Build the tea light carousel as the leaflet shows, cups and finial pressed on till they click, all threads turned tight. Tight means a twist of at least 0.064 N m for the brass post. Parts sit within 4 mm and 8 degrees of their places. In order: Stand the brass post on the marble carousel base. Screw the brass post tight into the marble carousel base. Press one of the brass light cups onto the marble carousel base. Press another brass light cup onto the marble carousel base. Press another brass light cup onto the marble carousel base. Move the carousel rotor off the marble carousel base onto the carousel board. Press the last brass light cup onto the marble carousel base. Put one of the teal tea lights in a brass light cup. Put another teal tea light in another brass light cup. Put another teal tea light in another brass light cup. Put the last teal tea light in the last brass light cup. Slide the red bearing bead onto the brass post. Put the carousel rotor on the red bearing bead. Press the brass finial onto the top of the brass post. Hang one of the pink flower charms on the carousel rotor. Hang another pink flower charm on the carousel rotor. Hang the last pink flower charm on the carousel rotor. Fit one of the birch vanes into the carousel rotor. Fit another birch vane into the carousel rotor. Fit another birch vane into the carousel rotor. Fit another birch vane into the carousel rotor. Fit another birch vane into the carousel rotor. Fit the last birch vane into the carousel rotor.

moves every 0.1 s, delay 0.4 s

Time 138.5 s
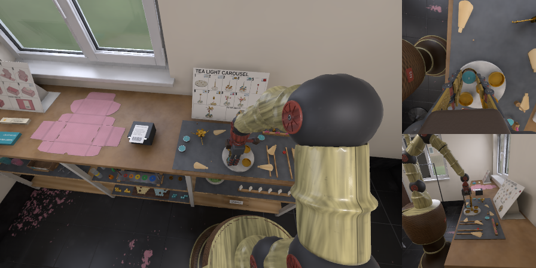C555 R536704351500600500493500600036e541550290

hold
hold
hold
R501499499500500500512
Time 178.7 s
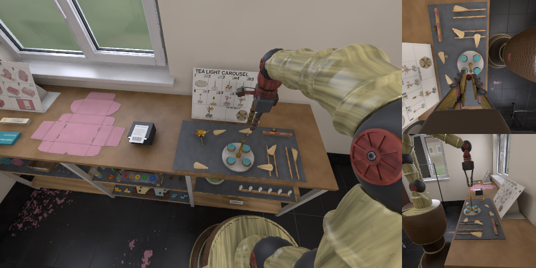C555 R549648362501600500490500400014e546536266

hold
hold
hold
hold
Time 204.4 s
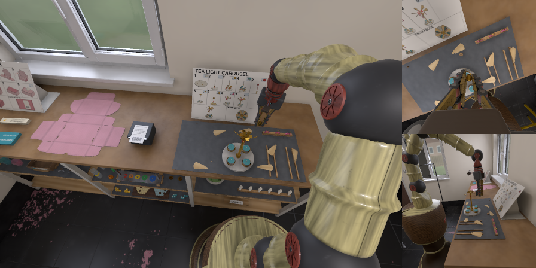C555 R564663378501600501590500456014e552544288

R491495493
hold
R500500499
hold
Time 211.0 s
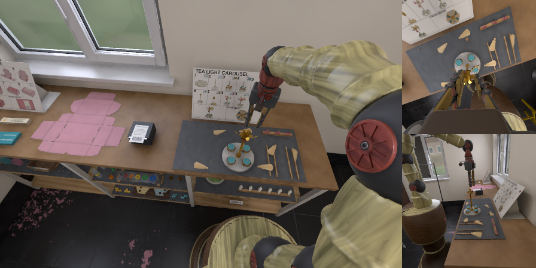C555 R554647367500600500592500460028e547536271

R536549529501492499500
R537550530501492499500
R536550530501492499500
R534547528502492499500
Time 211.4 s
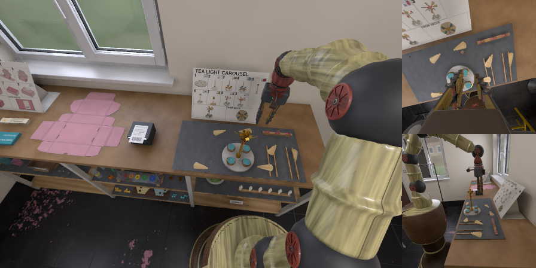C555 R569662380499600499595501470028e553544289

R529543523502493499500
R520538516502495499500
R511530509501496499500
R503520503501497499500
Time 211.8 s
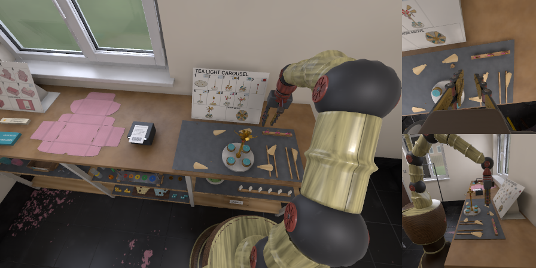C555 R584682392499600499598500481028e561556307

R500511500
hold
hold
hold
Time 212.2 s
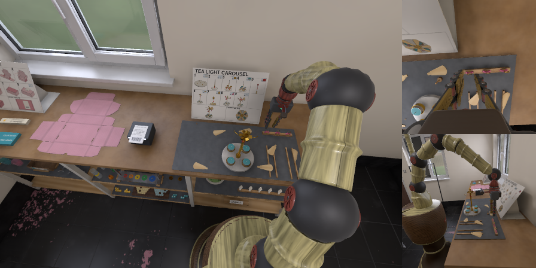C555 R592698400499600499599501489028e567567317

R499499499
hold
hold
hold
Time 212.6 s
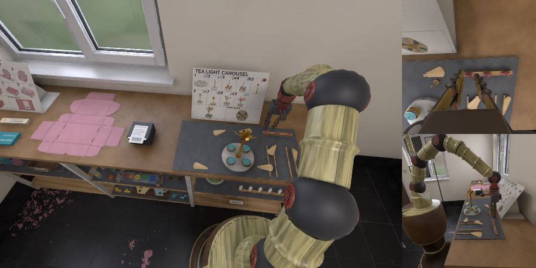C555 R593701400500600500600500490028e567569319

hold
R499498499
R498498499
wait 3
R500505499
R500512499
R500515499
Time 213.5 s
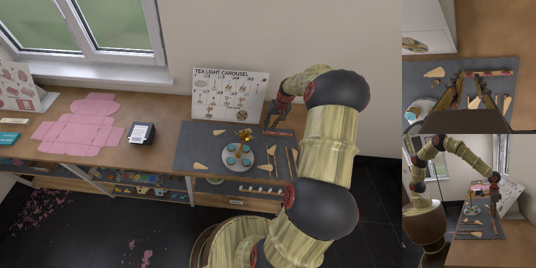C555 R592701400500600500600500490028e567569319

R500512500500500500472
R499505499
hold
hold
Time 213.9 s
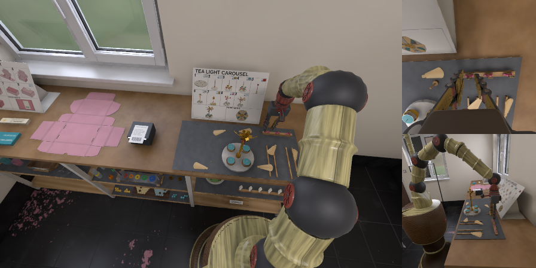C555 R592704400500600500600500490028e568570320

R500498499
hold
hold
hold
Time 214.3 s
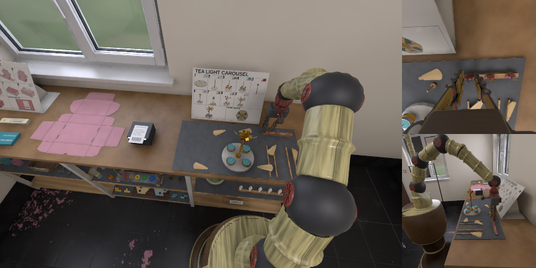C555 R592707400500600500600500490025e568572321

R499497499
R499490499
R499480498501501500500
R495465492500508500500
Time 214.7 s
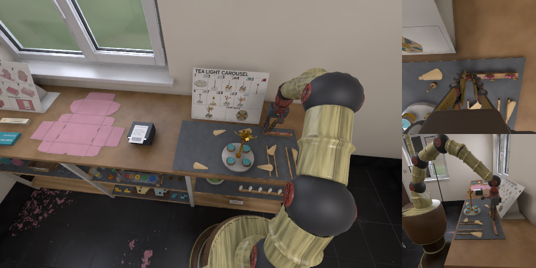C555 R592707400500600500600500490015e568572321

R490455482500517500500
R481452468500530500500
R475456457499541501500
R471459451499548501500
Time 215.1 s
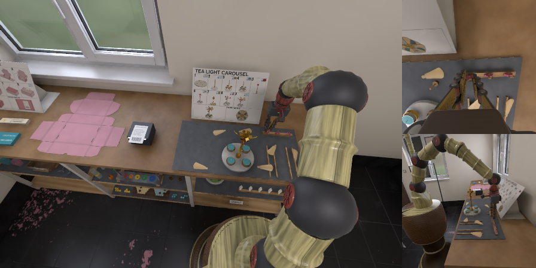C555 R592702400500600501599500489015e567570319

R472460452499549501500
R472462454499547501500
R473466457498544502500
R473475465498534502500
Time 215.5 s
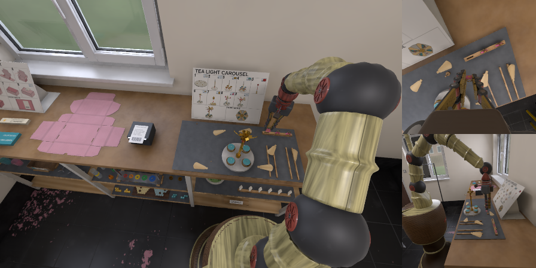C555 R585685387500600501585500447015e562556306

R474484474499523501500
R479494485499512501500
R486500493499505501500
R493502497
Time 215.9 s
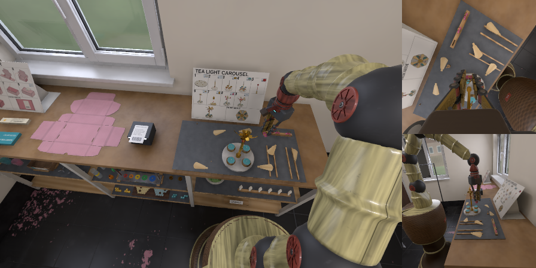C555 R574670370500600501537501407015e555544286

hold
hold
hold
hold
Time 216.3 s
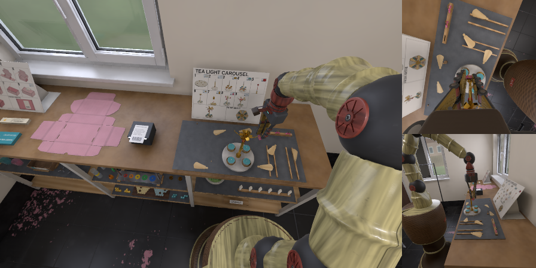C555 R567668365500600500522500402015e551541279

hold
hold
hold
R501498499
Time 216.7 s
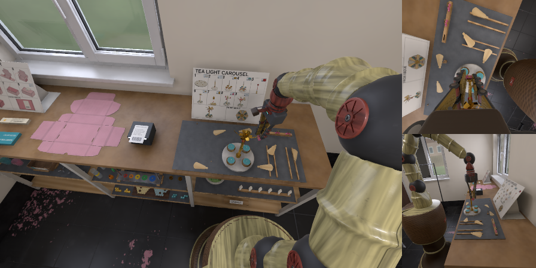C555 R566669365500600500522500402015e551541278

hold
hold
R501499499
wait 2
R496499498
R491500497
R490501496
R492502496
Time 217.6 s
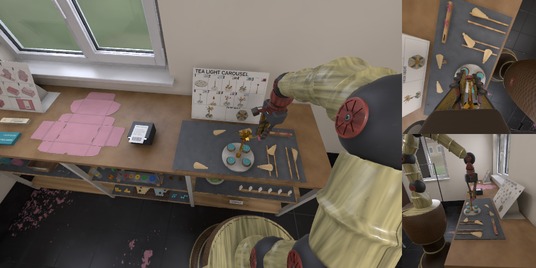C555 R566669365500600500522500403015e551541279

R493502497
R494503498
R496503498
R498503498500500500513
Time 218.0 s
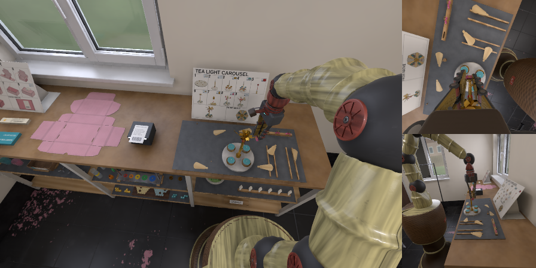C555 R563669364500600500522500403015e550541278

hold
hold
hold
hold
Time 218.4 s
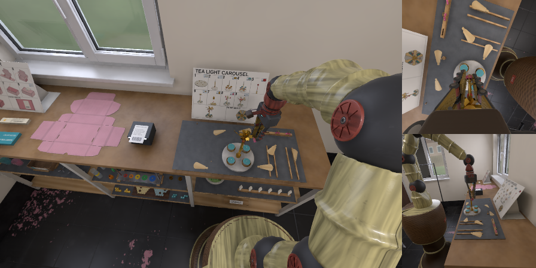C555 R561671363500600500522500402015e549541278

hold
hold
hold
R501497499
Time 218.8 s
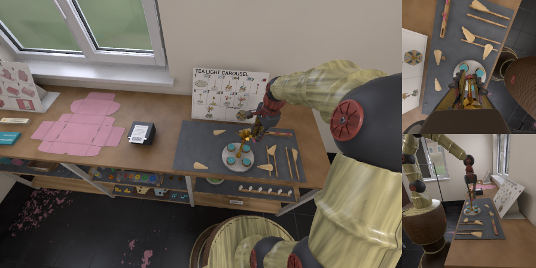C555 R561671363500600500522500402021e549541278

R502490499
R505481501500499500500
R514477508500493500500
R525483515500486500500
R537503526500477500500
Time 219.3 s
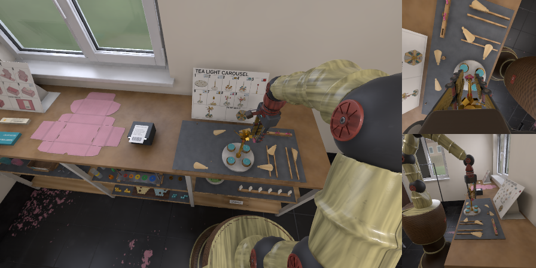C555 R561671363500600500522500402028e549541278

R544523533500470500500
R548536536500466499500
R548537536501465499500
R548536535501465499500
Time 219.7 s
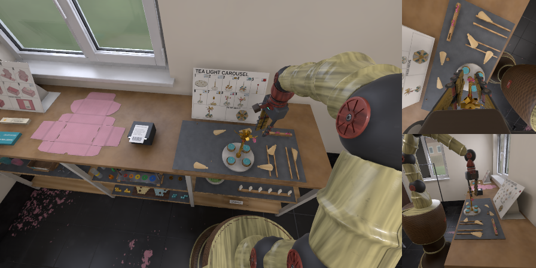C555 R568664368500600500534500406028e551540279

R547534534501466499500
R546534534501467499500
R542533532502468499500
R533532525502472499500
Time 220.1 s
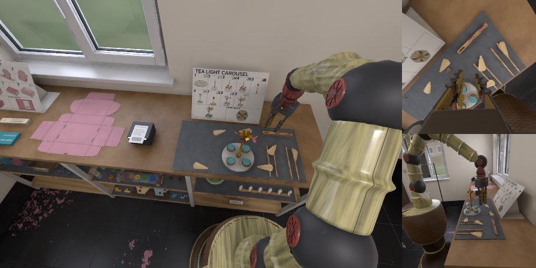C555 R586678382499600499573500432028e559549296

R522529516502477498500
R510523507501484498500
R502515502501490499500
hold
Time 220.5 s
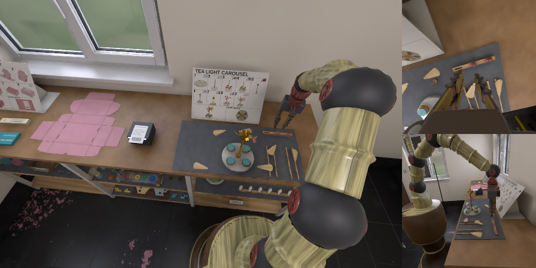C555 R603692396499600499596501470028e570563312

hold
R499499499
hold
hold
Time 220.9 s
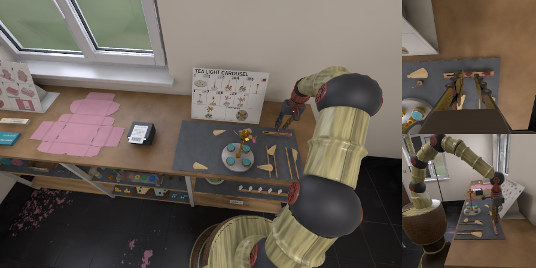C555 R608701399499600500600501490028e575571318

hold
hold
hold
hold
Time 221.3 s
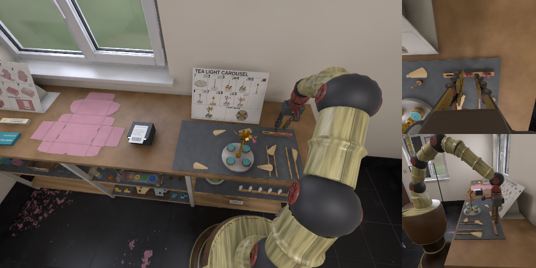C555 R608701399500600500600500490028e575571319

R498497499
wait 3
R499506499
R498513499
R498515498
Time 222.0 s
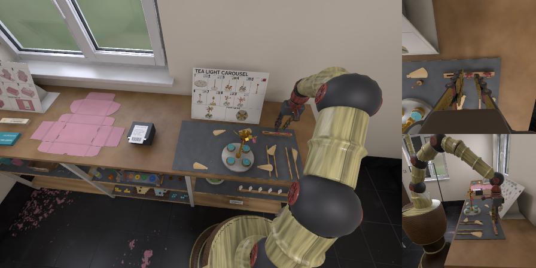C555 R607701399500600500600500490028e575571319

R499510499500500499472
R499504499
hold
R499498499
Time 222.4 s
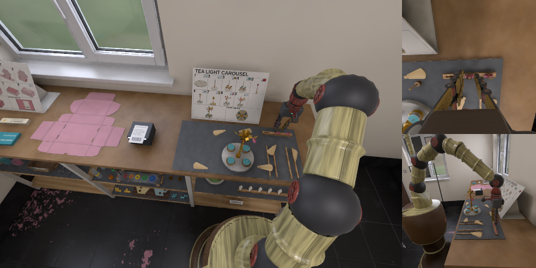C555 R607705399499600500600500490028e575573320

hold
hold
hold
hold
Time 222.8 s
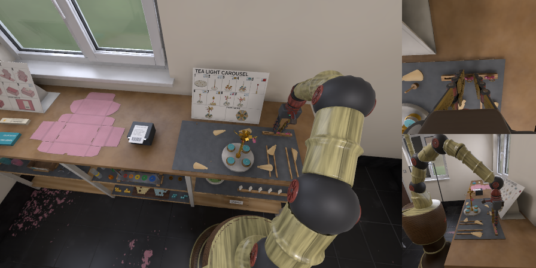C555 R607707399500600500600500490020e575574321

R499497499
R499489499
R497478498
R485465495501496500500
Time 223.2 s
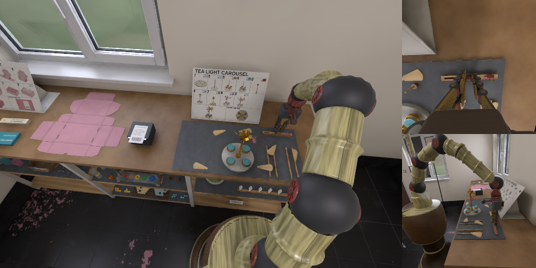C555 R607707399500600500600500490015e575574321

R470459491500491500500
R452461488500486500500
R439469485499482500500
R433475484499480500500
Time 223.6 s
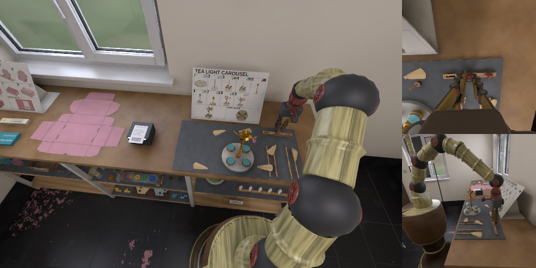C555 R606702398500600500600500491015e574572319

R433476483499479501500
R433475483499480501500
R433475482499480501500
R433475483499480501500
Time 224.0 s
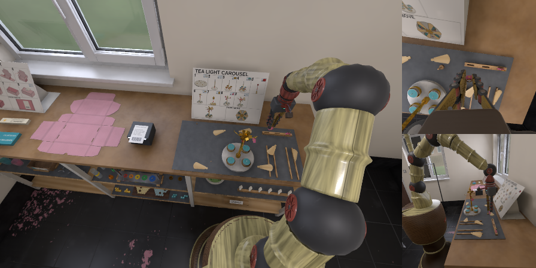C555 R587688394501600501599499511015e564560311

R434476483499479501500
R436476483500480501500
R439477483500481501500
R452481481499484501500
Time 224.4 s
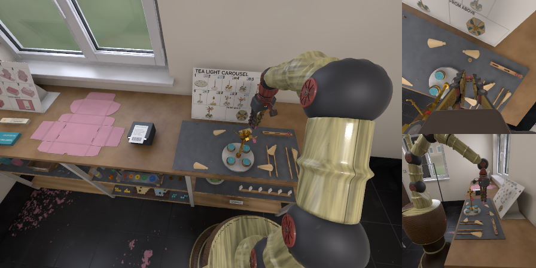C555 R561679387501600500592499538015e552552301

R468487480499487501500
R489496482499493502500
R502500487
R506501493
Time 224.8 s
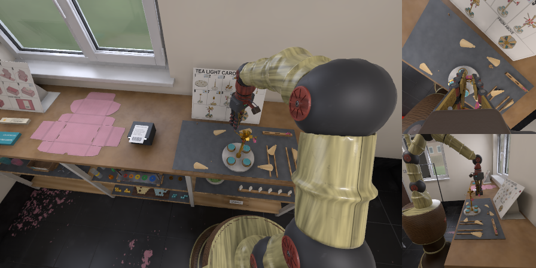C555 R536670381501600501579498561015e543546292

hold
hold
hold
hold
